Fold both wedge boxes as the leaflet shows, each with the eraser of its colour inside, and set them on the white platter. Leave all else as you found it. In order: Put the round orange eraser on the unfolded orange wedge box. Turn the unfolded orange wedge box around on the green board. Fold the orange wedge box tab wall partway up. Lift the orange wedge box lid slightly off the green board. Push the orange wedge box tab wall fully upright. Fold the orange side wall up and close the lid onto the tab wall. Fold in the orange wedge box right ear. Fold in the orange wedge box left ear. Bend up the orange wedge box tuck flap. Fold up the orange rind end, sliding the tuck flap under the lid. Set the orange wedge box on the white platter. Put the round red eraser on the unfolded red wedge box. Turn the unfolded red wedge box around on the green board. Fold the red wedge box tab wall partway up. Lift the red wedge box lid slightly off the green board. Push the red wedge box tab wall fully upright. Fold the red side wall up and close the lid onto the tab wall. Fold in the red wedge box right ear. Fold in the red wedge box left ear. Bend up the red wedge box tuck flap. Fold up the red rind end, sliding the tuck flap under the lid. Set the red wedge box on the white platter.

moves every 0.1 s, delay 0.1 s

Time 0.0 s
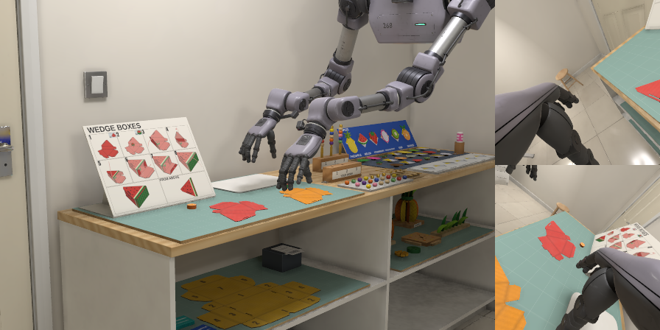C510 R514597820500600500431500428096t515488623i526605624m505606625r484606622l460602603e586532894 L535596701500600500569500572096t515512623i526395624m505394625r484394622l460398603e627530750

hold
Rm500498500
Rm500481499r501490501l500498501
Rm500456485r504458494l505476507
Rm500445462r505437467l511447495
Ri500499500m500458456r504448447l512439467
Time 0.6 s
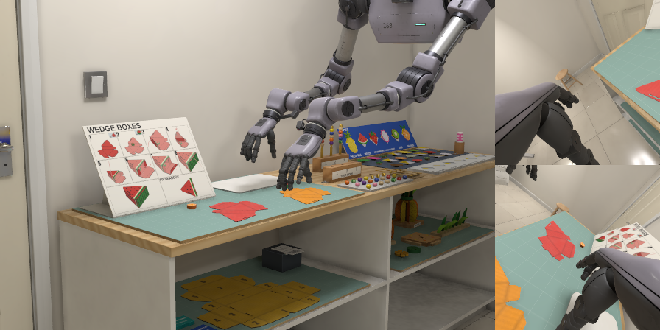C510 R514597820500600500431500428081t515488623i526605624m505562610r488563614l466575610e586532894 L535596701500600500569500572096t515512623i526395624m505394625r484394622l460398603e627530750

Rm500482468r501477457l507461453
Rr500496478l502489465
Ri500501500m500499494r500499493l499502485
Rm500500496r500500495l500501494
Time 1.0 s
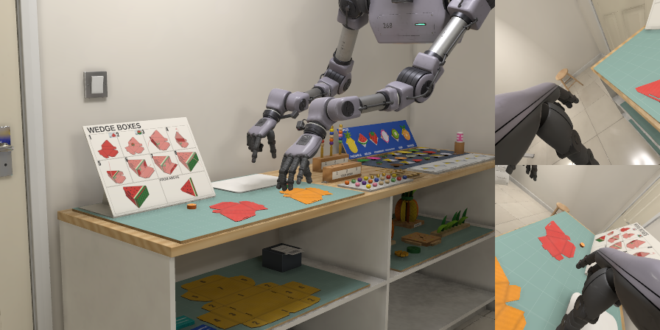C510 R514597820500600500431500428072t515488623i526605624m505544577r489539570l473537563e586532894 L535596701500600500569500572096t515512623i526395624m505394625r484394622l460398603e627530750

Lt507496501i500497499m500499500
Lt537474501i501491496m500491499r500496499
Lt558443487i503475486m500478495r499486495l499495497
Lt551418467i504468477m500461483r497472485l498490493
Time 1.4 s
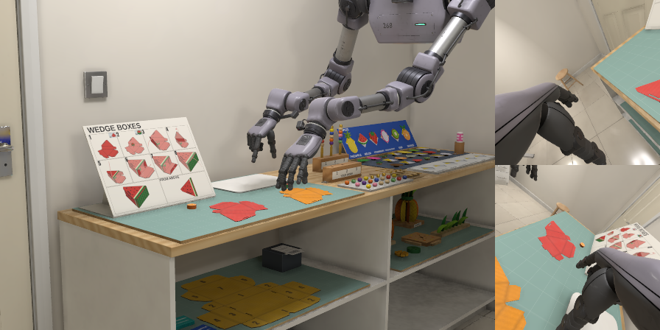C510 R514597820500600500431500428072t515488623i526605625m505544575r489540567l473537560e586532894 L535596701500600500569500572095t538499625i526390622m505388625r484391621l460398603e627530750

Lt511412453i504470475m500464479r497469480l496483486
Lt486438463i502484485l496483484
Lm500491491r499489489l498490489
Lt487489495i500497496
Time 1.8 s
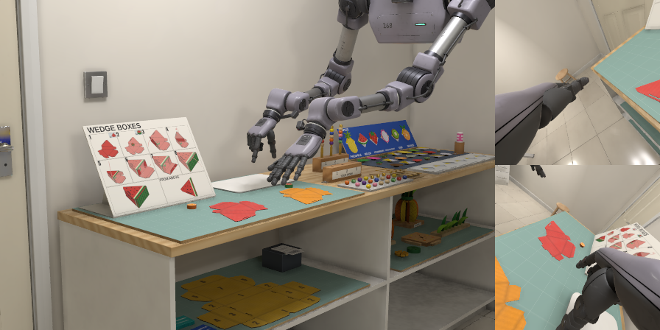C510 R514597820500600500431500428072t515488623i526605625m505544575r489540566l473537560e586532894 L535596701500600500569500572035t567404578i530359600m505349604r480359601l456380588e627530750

Lt492495498i500499498l500500499
L500500499r500499499l500500499
L502500494497499501500i500500499l500500499
L505499486494498502500l499497496
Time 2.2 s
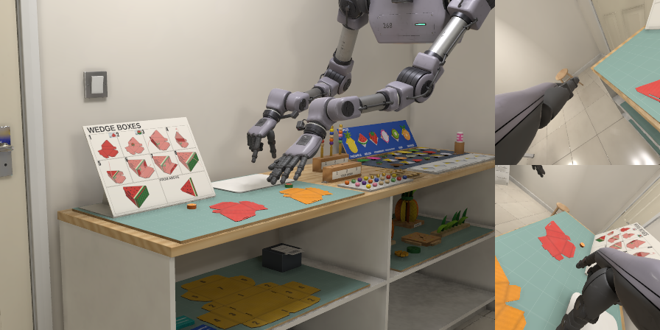C510 R514597820500600500431500428072t515488623i526605625m505544575r489540566l473537560e586532894 L535596701500600500569500573028t556397574i530359601m505347602r480356598l457381590e627530750

L508498479490496504500i500499499
L508495473487495507500i500499499
L509491470484494511500
L511487469482495514500i500499498
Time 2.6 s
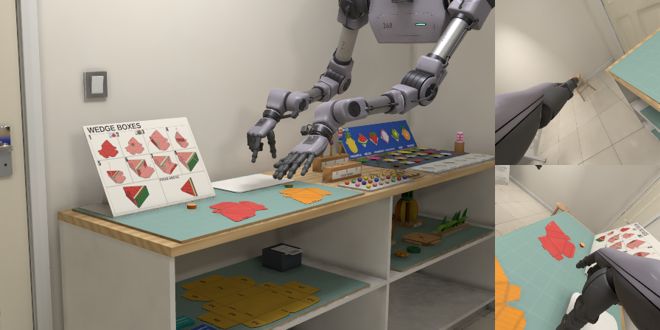C510 R514597820500600500431500428072t515488623i526605625m505544575r489540566l473537560e586532894 L538594691493598484564517575028t556396574i530360601m505347602r480356598l456380589e630532751

L514481469480496516500
L516475472478499518500
L513469483480502522500i500499498
L509460493483505527500i500496496
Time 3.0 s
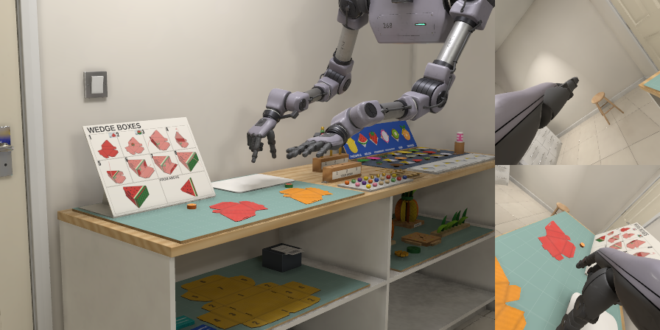C510 R514597820500600500431500428072t515488623i526605625m505544575r489540566l473537560e586532894 L544582677467582453550557565027t556396574i530362603m505347602r480356598l456380589e642540756

L509451491482510527500
L512442488478515525500
L516442495477520520500i500500499
L519445510477526517500i500500499
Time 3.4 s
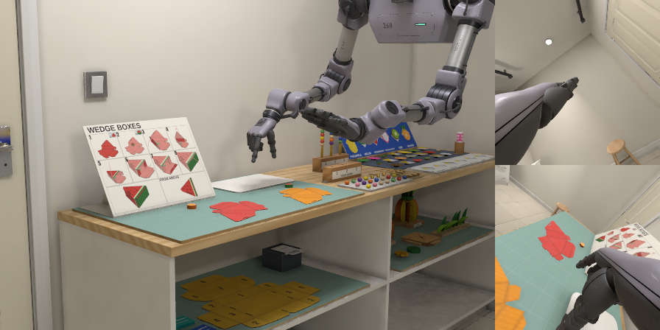C510 R514597820500600500431500428072t515488623i526605625m505544575r489540566l473537560e586532894 L547562674437553444536585539029t556396574i530358599m505347602r480356598l456380589e651543757

L520455525480531511500
L523465536482534505500i500496495
L527478543485536499500
L532492548487537492500
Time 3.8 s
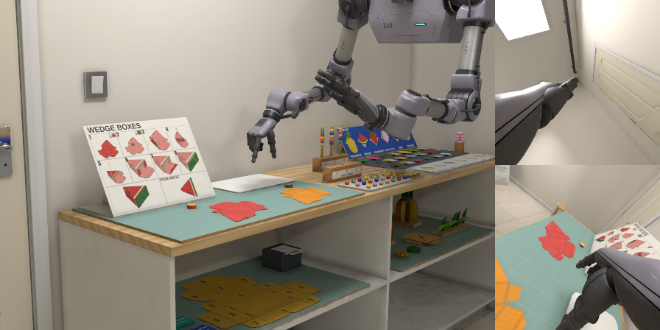C510 R514597820500600500431500428072t515488623i526605625m505544575r489540566l473537560e586532894 L554544686411531466533594498028t556396574i530360601m505347602r480356598l456380588e664546753

L538504548489537486500
L542513545492534481500
L546519539493530477500i500501500
L550523533494526474500i500497496
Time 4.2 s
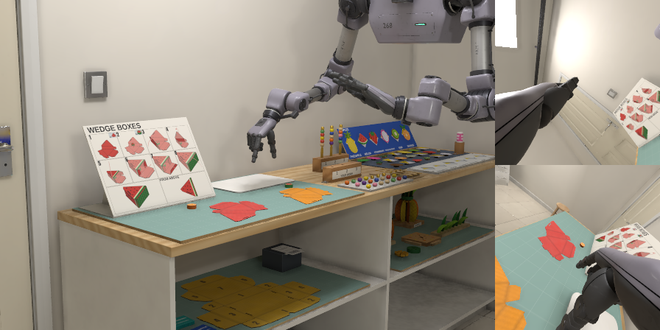C510 R514597820500600500431500428072t515488623i526605625m505544575r489540566l473537560e586532894 L570548707413549506544583466028t556396574i530360601m505347602r480356598l456380588e679546750

L552524526495522472500
L553522519496519472500
L550519513496515473500
L545515508496511476500i500501500
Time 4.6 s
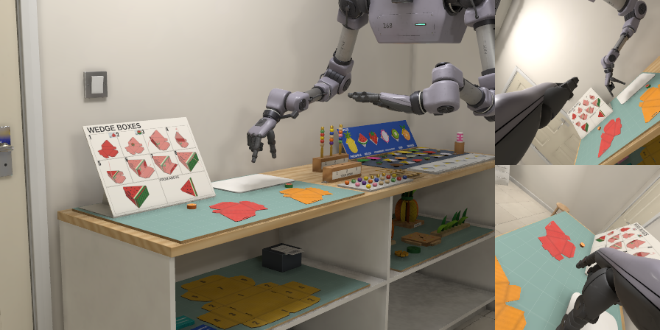C510 R514597820500600500431500428072t515488623i526605625m505544575r489540566l473537560e586532894 L593558718443579523559559445028t556396574i530360601m505347602r480356598l456380588e690544747

L539512505497508479500i500497496
L532509502497505482500
L524506501498504486500
L516503501499502491500
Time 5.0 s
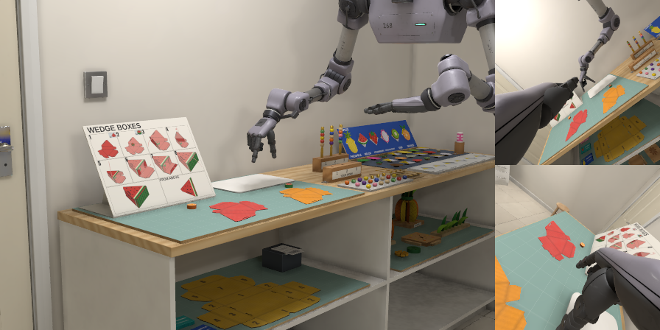C510 R514597820500600500431500428072t515488623i526605625m505544575r489540566l473537560e586532894 L610564721472593524567537436028t556396574i530360601m505347602r480356598l456380588e697542744

L507501500499501496500i500501500
Li500497496
hold
hold
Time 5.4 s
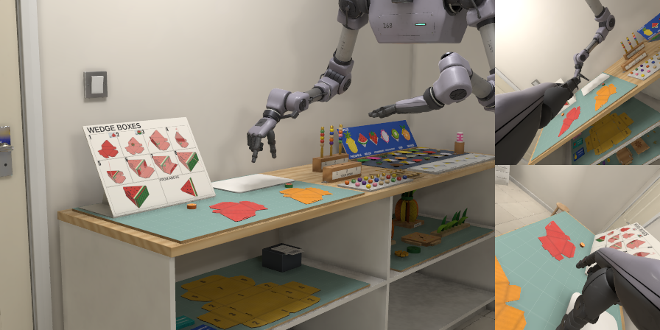C510 R514597820500600500431500428072t515488623i526605625m505544575r489540566l473537560e586532894 L612564721475594523568534435027t556396574i530361602m505347602r480356598l456380588e697542744

R500500498
R498497490499501500500t500503501i500496501
R496494480498502499500t500507501i499493501 L500500500i500501500
R493490467498503499500t500510501i499490501 Li500497496
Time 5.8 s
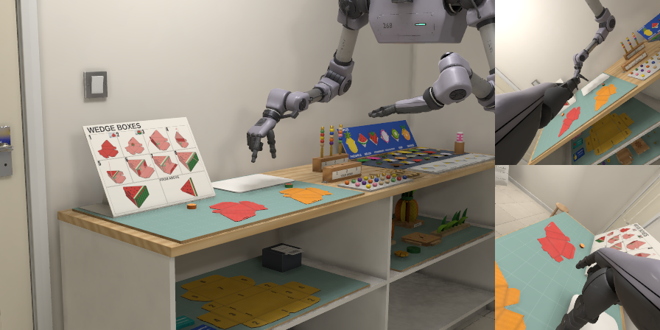C510 R513596817500600499430499428069t515489623i526602625m505544575r489540566l473537560e587533893 L612564721475594523568534435028t556396574i530359601m505347602r480356598l456380588e697542744

R491488457497504499500t500511500i499490500
R490487450497505498500t500510498i499490497
R489486449497505498500t500511493i499490493
R489486451497504499500t500511489i499490489 Li500501500
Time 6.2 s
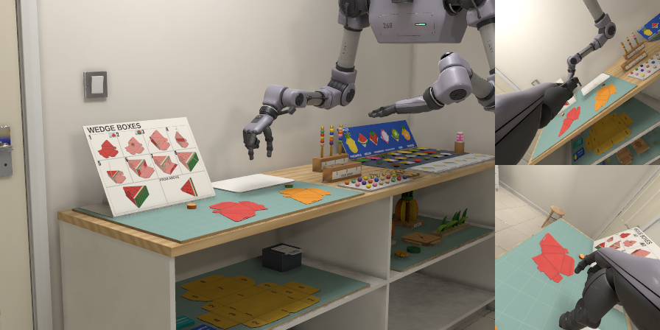C510 R509590796503600494426498433045t515505622i524586623m505544575r489540566l473537560e587544869 L612564721475594523568534435028t556396574i530359600m505347602r480356598l456380588e697542744

R489485450496504499500t500510486i499491487 Li500497496
R490486450496505498500t500507497i500498500m500500499r500500499
R490486449496505498500t500510499i499490498m500500497r500500498l500500498
R490486450497505499500t500501497i500499496m500499500r500501500l500501500
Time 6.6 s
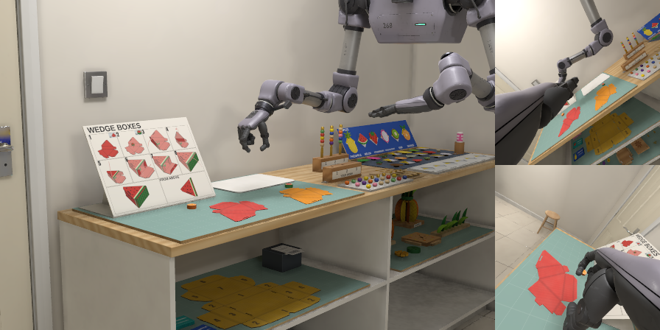C510 R506585778505599489422497438032t515515613i524580616m505544574r489540566l473537560e586547851 L612564721475594523568534435028t556396574i530360601m505347602r480356598l456380588e697542744

R489486449496505499500t500501498i500498498 Li500501500
R490486451496505498500t501509496i500493498m500500498r500500498l500500499 Li500498497
R489486450496505498500t500498498i500501498m500501500r500499500l500499500 Li500497496
R489486450497505499500t500501499i500498498l500500499
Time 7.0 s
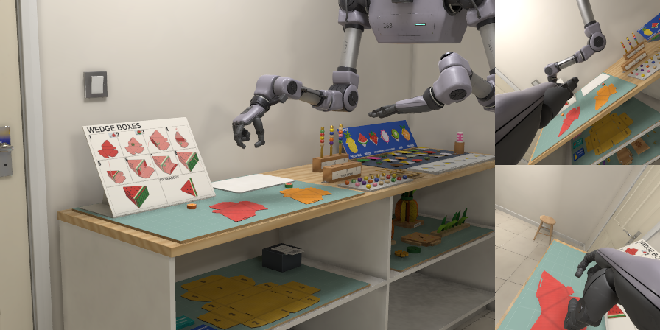C510 R502579756507598484417496444020t516522610i523571612m505543573r489540565l473538559e583546829 L612564721475594523568534435027t556396574i530361602m505347602r480356598l456380588e697542744

R490486451497504499500t500494499i501506498m500500502l500500501
R490486451496504499500
R490486450496505499500
R490486451496505499500i500501500
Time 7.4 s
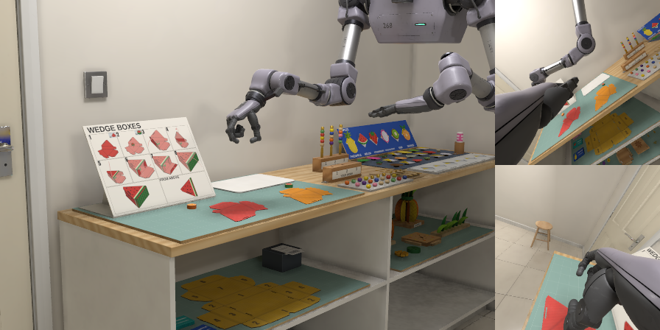C510 R498573735508597478414495449028t516517608i524576609m505544574r489539566l473538559e578539811 L612564721475594523568534435028t556396574i530360601m505347602r480356598l456380588e697542744

R490486453497505499500
R492489462497504499500
R495492473
R498497486499501500500
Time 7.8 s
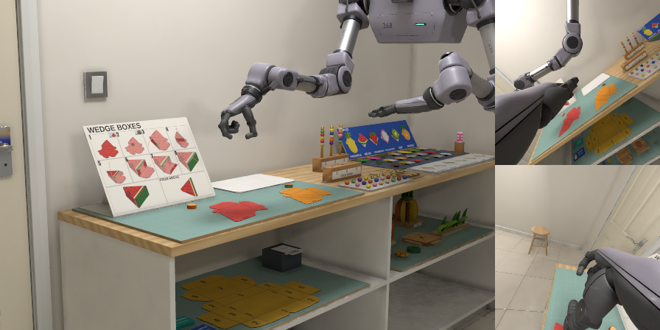C510 R495568715508596474411495455028t516517608i524577610m505544574r489539566l473538559e572528795 L612564721475594523568534435028t556396574i530360601m505347602r480356598l456380588e697542744

hold
hold
R500500501
hold
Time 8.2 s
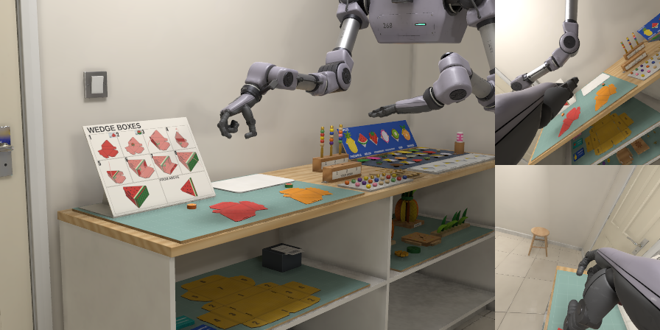C510 R495567714508596473411495455028t516517608i524577610m505544574r489539566l473538559e571527794 L612564721475594523568534435028t556396574i530360601m505347602r480356598l456380588e697542744

B502504494
B506511485
B510520473
B514528462
B518534452
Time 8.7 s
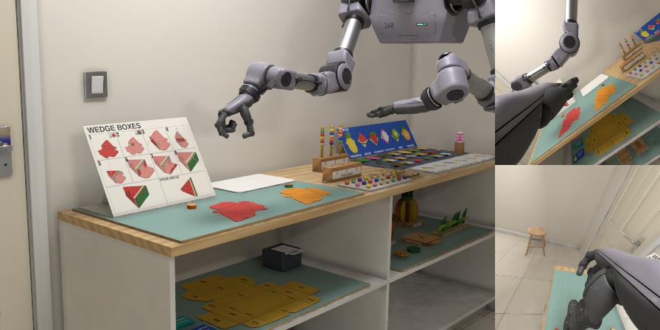C510 R492567716507596473409495459028t516517608i524577610m505544574r489539566l473538559e572527793 L610564718476594524565534432028t556396574i530360601m505347602r480356598l456380588e696542738

B523541442
B526546435
B529551428
B531553424
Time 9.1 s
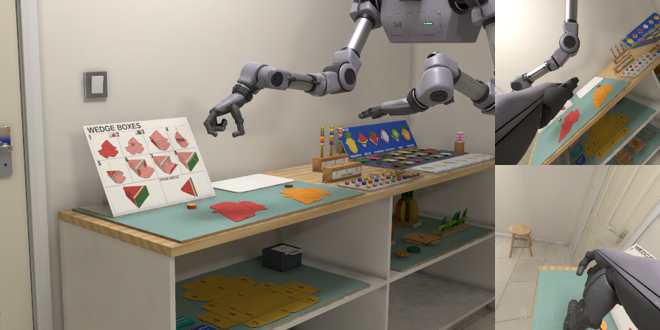C510 R483567724502596472404495474028t516517608i524577610m505544574r489539566l473538559e575527786 L600564707481594528554534423028t556396574i530360601m505347602r480356598l456380588e688542712

B532555422
R499500501500500500500 B533557418
B533557418
B533557419
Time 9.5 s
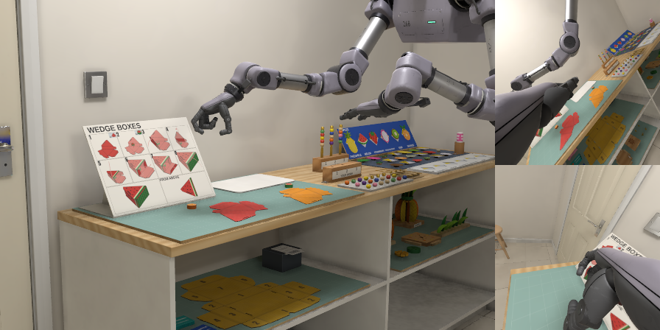C510 R473567738495596472400495500028t516517608i524577610m505544574r489539566l473538559e577527774 L581564692488594532532534412028t556396574i530360601m505347602r480356598l456380588e664542671

B531554423
B529551427
B526546434
B523541442
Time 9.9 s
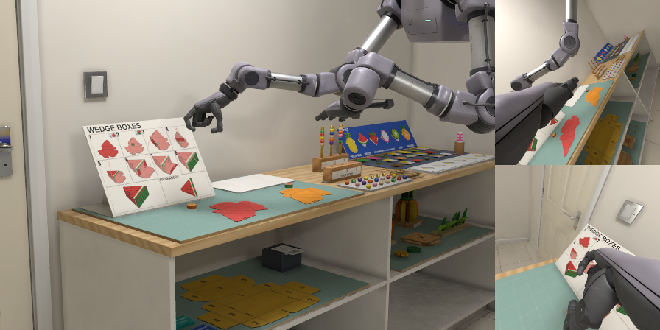C510 R467567751490596474402495519028t516517608i524577610m505544574r489539566l473538559e576527767 L564564684495594533514534407028t556396574i530360601m505347602r480356598l456380588e645542651

B519534452
B515528461
B510520473
B506512483
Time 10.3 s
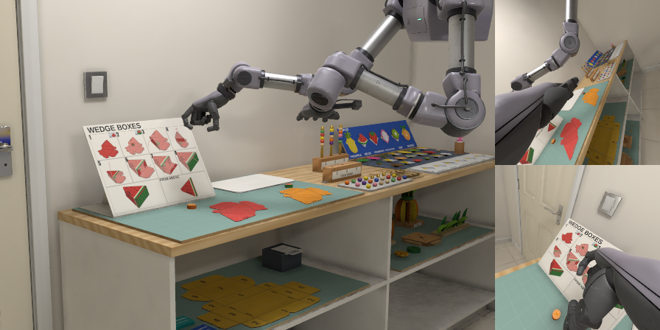C510 R464567761486596475406495534028t516517608i524577610m505544574r489539566l473538559e575527761 L550564680500594534500534406028t556396574i530360601m505347602r480356598l456380588e626542636

hold
hold
hold
hold
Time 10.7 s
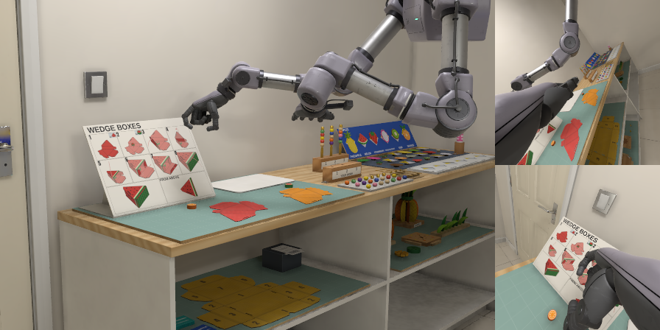C510 R464567764485596476407495537028t516517608i524577610m505544574r489539566l473538559e574527760 L547564680501594534497534406028t556396574i530360601m505347602r480356598l456380588e621542633

hold
hold
hold
R500502500 L500502500
R500506500e500506500 L500506500e500506500
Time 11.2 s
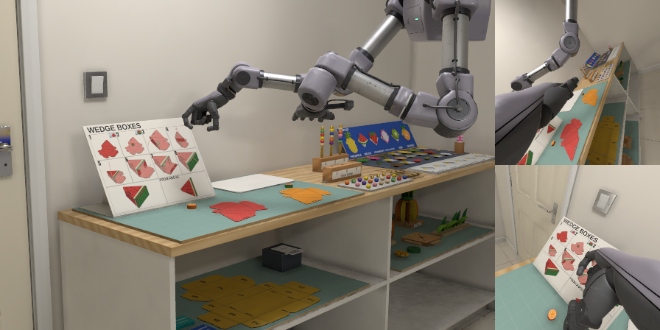C510 R464567763485596476407495536028t516517608i524577610m505544574r489539566l473538559e575527760 L547564680501594534497534406028t556396574i530360601m505347602r480356598l456380588e622542633

R500513500e500514500 L500513500e500513500
R500519500e500520500 L500518500e500520499
R500523500e500522500 L500522500e500522500
R500527500e500523501 L500527500e501524502
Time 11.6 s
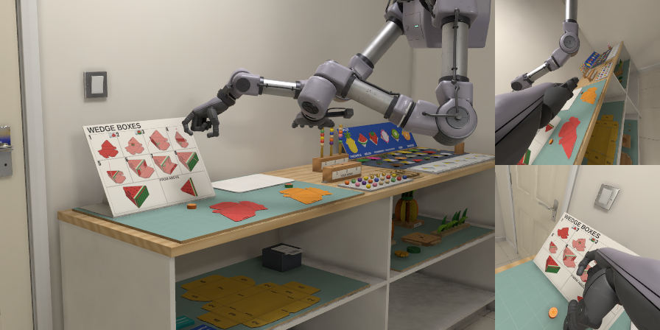C510 R464574763485596476407495536028t516517608i524577610m505544574r489539566l473538559e574532760 L547570680501594534497534406028t556396574i530360601m505347602r480356598l456380588e622547633

R500526500e500523501 L500527500e501523503
R500523500e500522500 L500524500e501522501
R500521500e500522500 L500522500e500522500
R500522500e500522500 L500522500e500522500
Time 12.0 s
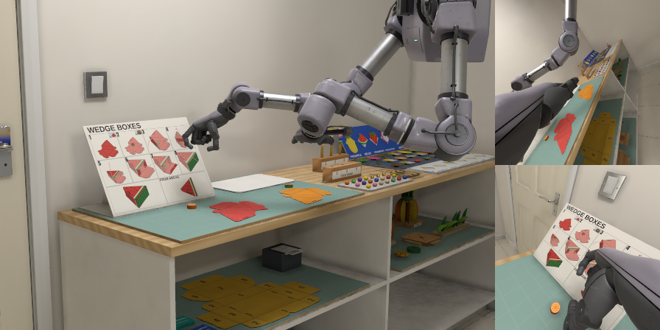C510 R464584763485596476407495536028t516517608i524577610m505544574r489539566l473538559e575541760 L547581680501594534497534406028t556396574i530360601m505347602r480356598l456380588e622556634

R500522500e500522500 L500522500e500522500
R500522500e500522500 L500521500e500521500
R500520500e500522500 L500520500e500521499
R500520500e500521500 L500520500e500521499
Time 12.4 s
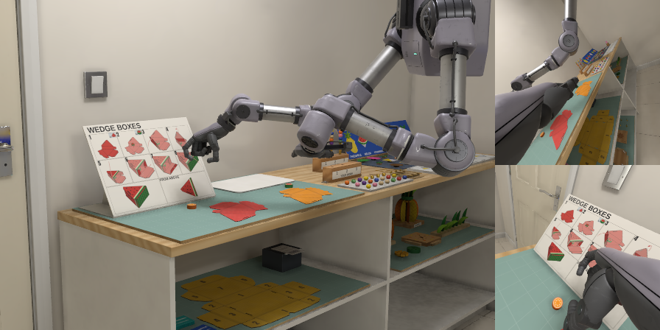C510 R464594763485596476407495536028t516517608i524577610m505544574r489539566l473538559e575550760 L547590680501594534497534406028t556396574i530360601m505347602r480356598l456380588e622565634

R500520500e500521500 L500521500e500521499
R500522500e500522500 L500522500e500521500
R500522500e500522500 L500521500e500521500
R500522500e500522500 L500522500e500522500
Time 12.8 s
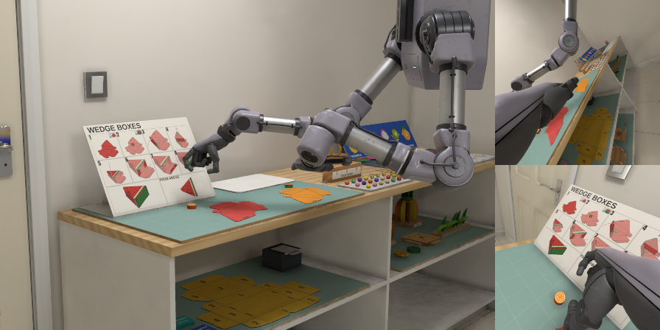C510 R464604763485596476407495536028t516517608i524577610m505544574r489539566l473538559e575562760 L547600680501594534497534406028t556396574i530360601m505347602r480356598l456380588e622577634

R500521500e500522500 L500522500e500522500
R500520500e500521500 L500520500e500521499
R500517500e500521500 L500516500e499520498
R500511500e500517500 L500511500e499516497
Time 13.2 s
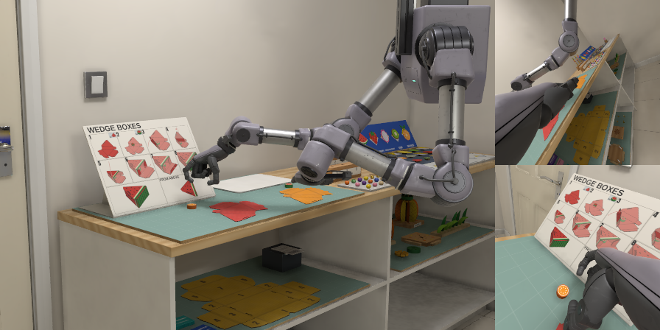C510 R464611763485596476407495536028t516517608i524577610m505544574r489539566l473538559e575568760 L547608680501594534497534406028t556396574i530360601m505347602r480356598l456380588e622584634

hold
R500501500
hold
hold
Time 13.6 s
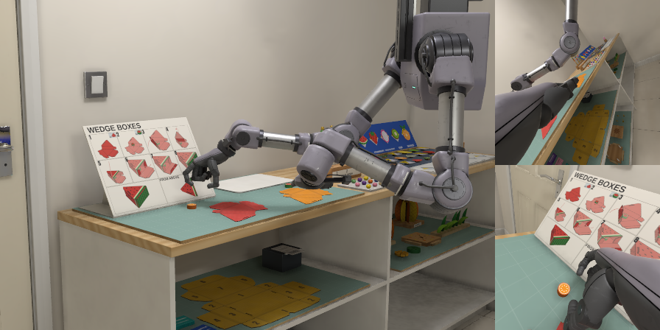C510 R464613763485596476407495536028t516517608i524577610m505544574r489539566l473538559e575573760 L547610680501594534497534406028t556396574i530360601m505347602r480356598l456380588e622588633

hold
R496507499 L500501500
R492513497
R488517496
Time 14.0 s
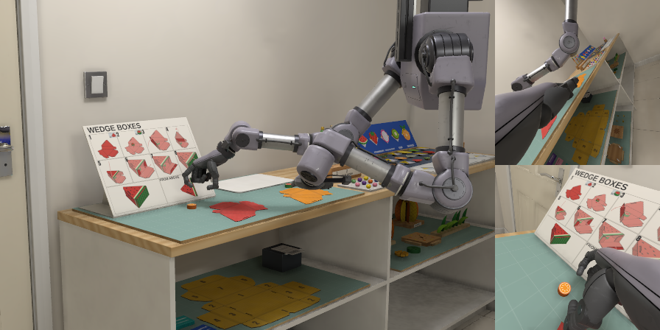C510 R463615763485596476407495536028t516517608i524577610m505544574r489539566l473538559e574572760 L547610680501594534497534406028t556396574i530360601m505347602r480356598l456380588e622588633

R486519496
R488518496
R491515496
R495509498
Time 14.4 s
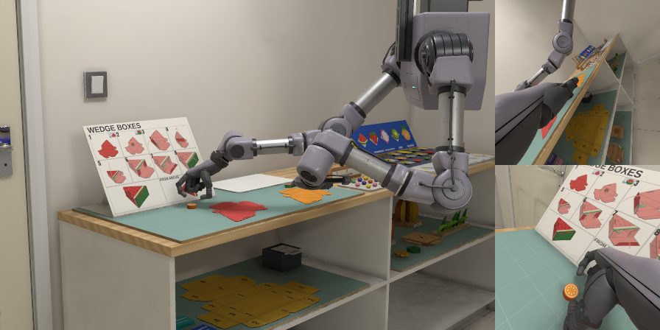C510 R457623761486596476407495536028t516517608i524577610m505544574r489539566l473538559e568566761 L547610680501594534497534406028t556396574i530360601m505347602r480356598l456380588e622588633

R498503499
hold
hold
R499507500
